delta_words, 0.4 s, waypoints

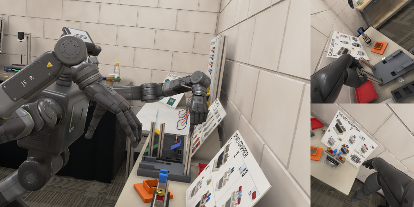R -83 228 653, 0 100 0, 99 0 -10, 96, tips 15 -12 123, 21 106 124, 4 106 125, -13 107 122, -28 104 102. L 188 326 1139, -1 100 0, 12 0 99, 5, tips 15 -34 124, 16 -63 126, 6 -45 62, -10 -43 56, -22 -42 51. Base. Camera 524, 2 20 98, 100 -10 0

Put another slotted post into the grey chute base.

R right 0 tipaway 0 L down 2 tipaway 0 close 5t501488496i501512496m500500500r500500500l501501501
